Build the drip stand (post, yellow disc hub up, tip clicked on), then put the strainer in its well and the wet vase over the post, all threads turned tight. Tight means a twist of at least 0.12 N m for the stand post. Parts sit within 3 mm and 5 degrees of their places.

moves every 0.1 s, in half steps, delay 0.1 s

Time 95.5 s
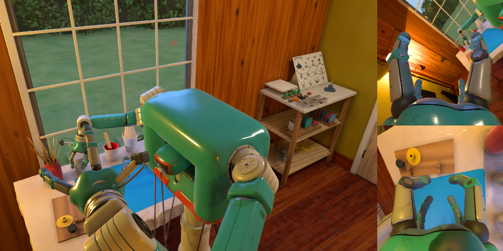C530 R374727546476592469538539584049t500468623i531500623m500531623r469500623e457675580 L455586364455510589589514543126t500573623i573500623m500427623r427500623e517639332

R500564418484468535500
R500562418486470537500
R500562418486470539500
R500562418488472542500
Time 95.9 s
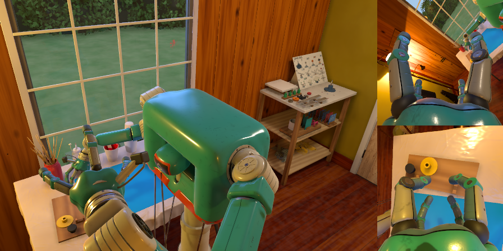C530 R373741528463579452504554584049t500468623i531500623m500531623r469500623e463686571 L455586364455510589589514543126t500573623i573500623m500427623r427500623e517639332

R498560422490474540500
R499550436492478534500
R500536452495484526500
R501518474497492516500
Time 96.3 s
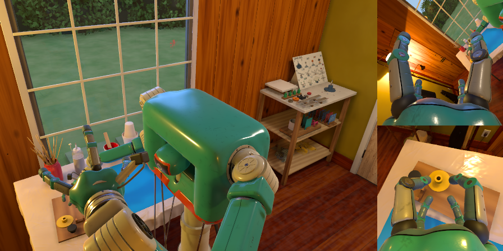C530 R373754512453564439475556579049t500468623i531500623m500531623r469500623e465694559 L455586364455510589589514543126t500573623i573500623m500427623r427500623e517639332

R500504492
hold
hold
hold
R494504494
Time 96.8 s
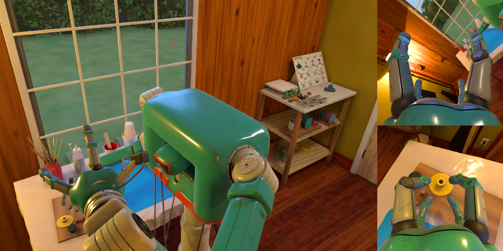C530 R373755509452562438470556578049t500468623i531500623m500531623r469500623e466696556 L455586364455510589589514543126t500573623i573500623m500427623r427500623e517639332

R485514483
R477522475
R475526473
R477524475
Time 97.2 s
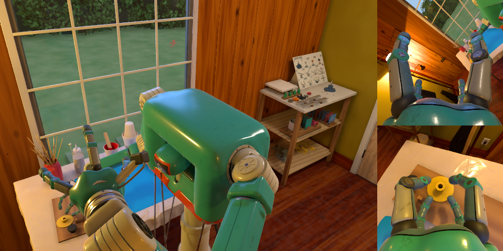C530 R369759505452562437470556578049t500468623i531500623m500531623r469500623e462697552 L455586364455510589589514543126t500573623i573500623m500427623r427500623e517639332

R483518479
R489512483
R492508490
hold
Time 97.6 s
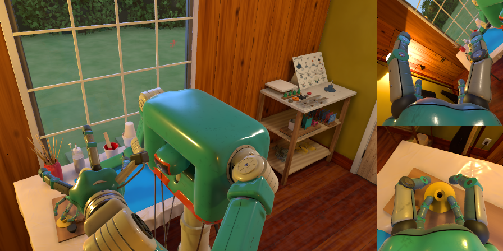C530 R366764501452562437470556578049t500468623i531500623m500531623r469500623e456698546 L455586364455510589589514543126t500573623i573500623m500427623r427500623e517639332

hold
hold
Rm500499500r504500501
Rm500496501
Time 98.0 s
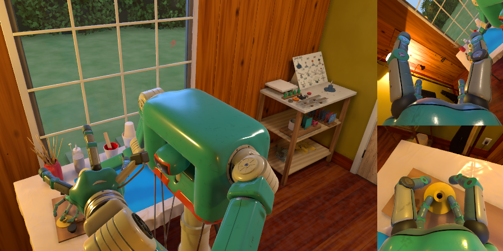C530 R365764501452562438470556578049t500468623i531500623m500531623r469500623e455698546 L455586364455510589589514543126t500573623i573500623m500427623r427500623e517639332

hold
Rr504500501
Rr504500501
Rr504500501
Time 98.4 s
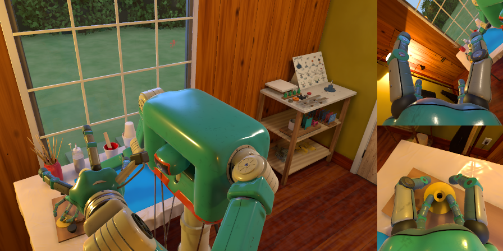C530 R365764501452562438470556578045t500468623i531500623m500527624r473500624e455698546 L455586364455510589589514543126t500573623i573500623m500427623r427500623e517639332

Rr504500500
Rr505500500
Rr506500499
Rr506500499
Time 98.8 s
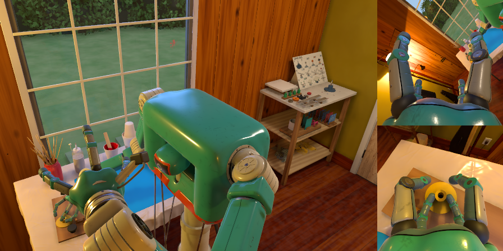C530 R365764501452562438470556578045t500468623i531500623m500527624r478500625e455698546 L455586364455510589589514543126t500573623i573500623m500427623r427500623e517639332

Rr506500499
Rm500499500r506500499
R500496500r506500499
R500488500r507500498
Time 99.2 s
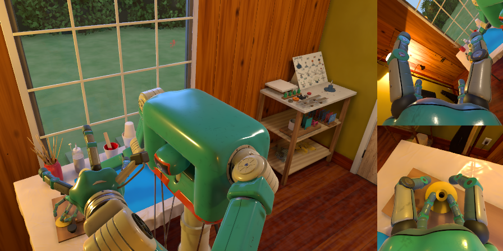C530 R365764501452562438470556578045t500468623i531500623m500527624r481500625e455698546 L455586364455510589589514543126t500573623i573500623m500427623r427500623e517639332

R502476500r505500498
R504452502r503500499
R506434510500502500500m500496499r500501500
R517434533500514500500
